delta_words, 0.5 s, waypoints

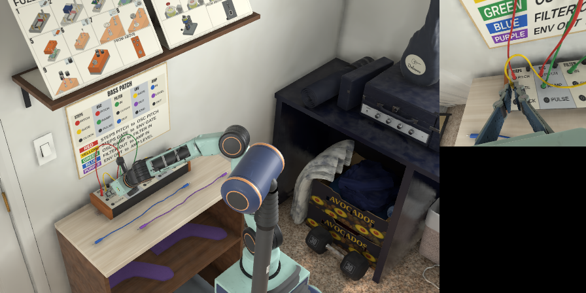R -408 1434 1515, -57 73 38, 57 2 82, 9. Base. Camera 1532, 1 62 78, 100 -1 0

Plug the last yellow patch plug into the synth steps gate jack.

R down 12 away 1 tipaway 0 close 9 B500500500
